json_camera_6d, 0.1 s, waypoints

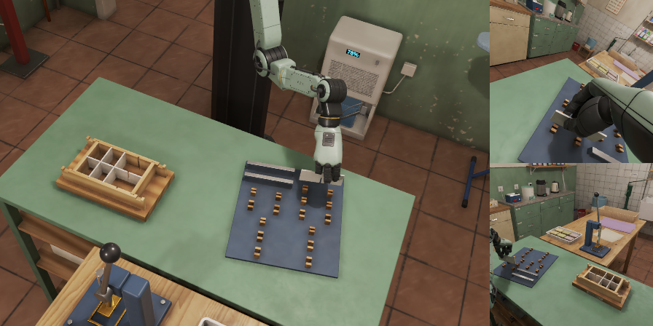R 265 37 1579, 7 65 75, -17 75 -64, 0, tips 19 46 149, 31 64 151, 8 65 150, -13 50 69. Base. Camera 1333, 7 -63 -77
{"arm": {"position": [0.265, 0.037, 1.579], "rotation": [0.982, 0.083, -0.167, -0.172, 0.752, -0.637], "gripper": 0.000, "thumb": [0.019, 0.046, 0.149], "index": [0.031, 0.064, 0.151], "middle": [0.008, 0.065, 0.150], "ring": [-0.013, 0.050, 0.069]}, "base": [0.000, 0.000, 0.000]}

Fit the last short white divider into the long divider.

{"arm": {"position": [0.265, 0.036, 1.579], "rotation": [0.985, 0.085, -0.153, -0.164, 0.758, -0.631], "gripper": 0.000, "thumb": [0.020, 0.055, 0.146], "index": [0.030, 0.058, 0.148], "middle": [0.007, 0.060, 0.148], "ring": [-0.013, 0.051, 0.067]}, "base": [0.001, 0.000, 0.000]}
